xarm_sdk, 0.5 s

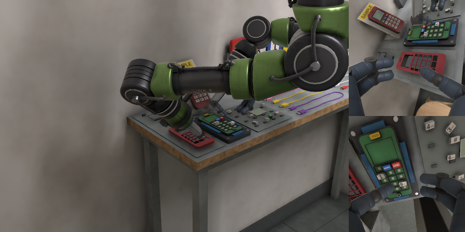R 392 52 40, 0 0 -100, -20 -98 0, 40, tips 0 -29 129, 12 28 131, -12 28 131. L 396 221 84, 55 -66 -52, -80 -24 -55, 40, tips 0 29 130, 12 -28 131, -12 -28 131. Base. Camera -349 811 534, 72 -54 -42, -61 -79 -3
right.set_servo_cartesian([391.8, 52.2, 40.1, 179.9, -0.2, -11.5])
right.set_gripper_position(267)
right.move_thumb(0.0, -28.9, 129.4)
right.move_index(11.5, 27.9, 131.1)
right.move_middle(-11.5, 27.8, 130.9)
left.set_servo_cartesian([396.1, 220.7, 84.0, -133.5, -41.3, -108.3])
left.set_gripper_position(272)
left.move_thumb(0.0, 29.4, 129.9)
left.move_index(11.5, -28.3, 130.8)
left.move_middle(-11.5, -27.8, 130.8)
base.move(0.0, 0.0, 0.0)

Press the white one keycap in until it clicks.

right.set_servo_cartesian([404.9, 68.5, 22.8, 179.9, -0.2, -11.5])
right.set_gripper_position(268)
right.move_thumb(0.0, -29.8, 130.2)
right.move_index(11.5, 28.0, 131.0)
right.move_middle(-11.5, 27.8, 131.2)
left.set_servo_cartesian([396.5, 221.3, 83.5, -133.5, -41.4, -108.3])
left.move_thumb(0.0, 29.7, 130.0)
left.move_index(11.5, -28.4, 130.8)
left.move_middle(-11.5, -27.6, 131.1)
base.move(0.0, -0.1, 0.0)
